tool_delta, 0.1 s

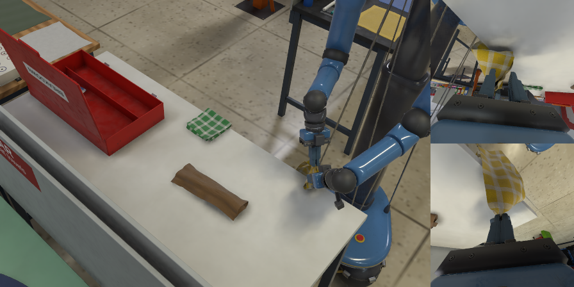R 382 1194 1063, 9 90 -43, 97 1 22, 4. L 382 1225 1018, -15 73 66, -97 0 -23, 30. Base. Camera 1305, 2 72 69, 100 -3 0

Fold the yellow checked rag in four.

R500500500500500500501 L500500500500500500485 B500500500
